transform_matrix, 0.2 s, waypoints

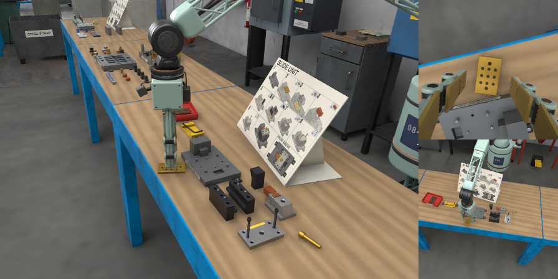R 1022 -200 62, 0 0 -100, -37 -93 0, 84. Camera 1316 643 580, -40 -79 -47, -90 44 1
matrix: 0.928 -0.372 -0.001 1.022 -0.372 -0.928 0.001 -0.200 -0.001 -0.001 -1.000 0.062; gripper: 0.084

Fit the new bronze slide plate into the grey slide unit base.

matrix: 0.928 -0.372 -0.001 1.023 -0.372 -0.928 0.000 -0.200 -0.001 0.000 -1.000 0.040; gripper: 0.061
